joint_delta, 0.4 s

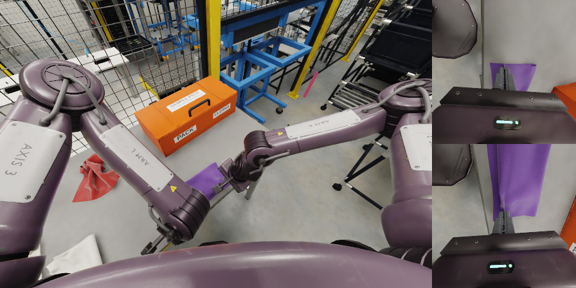R joints 93 37 -121 123 -48 -27 39, 396 -76 26, 28 20 -94, 75 57 34, 2. L joints 100 1 -128 134 -74 -23 169, 270 113 29, 27 20 -94, 75 57 34, 2. Torso joints 768. Base. Head -6 53. Camera 129 -9 621, 60 -6 -80, -10 -100 0

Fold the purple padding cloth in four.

R499499500499501500500499 L490488499495495497512498 B500500500
